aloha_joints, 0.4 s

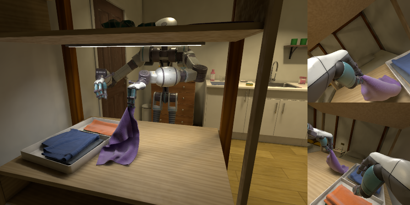R joints 32 49 -16 107 52 -51 26, 735 -313 1079, 30 36 -88, 94 5 34, 44, tips 21 26 153, 30 90 154, 6 91 155. L joints 81 22 -81 82 11 -63 78, 912 -22 1087, 48 0 -88, -88 -3 -48, 0, tips 21 -45 154, 31 -61 155, 6 -60 154. Torso joints 560. Base. Camera 1846 365 1383, -93 -25 -27, -25 97 0
[1.416, 0.383, -1.418, 1.439, 0.186, -1.104, 1.363, 0.00, 0.021, -0.045, 0.154, 0.031, -0.061, 0.155, 0.006, -0.060, 0.154, 0.562, 0.857, -0.278, 1.865, 0.916, -0.891, 0.457, 0.37, 0.021, 0.026, 0.153, 0.030, 0.090, 0.154, 0.006, 0.091, 0.155, 0.560, 0.000, 0.000, 0.000]

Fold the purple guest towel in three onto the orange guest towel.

[1.449, 0.465, -1.407, 1.543, 0.204, -1.017, 1.313, 0.00, 0.025, -0.080, 0.139, 0.028, -0.039, 0.144, 0.007, -0.052, 0.149, 0.528, 0.779, -0.214, 1.918, 0.810, -0.980, 0.739, 0.37, 0.021, 0.026, 0.153, 0.030, 0.090, 0.154, 0.006, 0.091, 0.155, 0.558, 0.000, 0.000, 0.000]
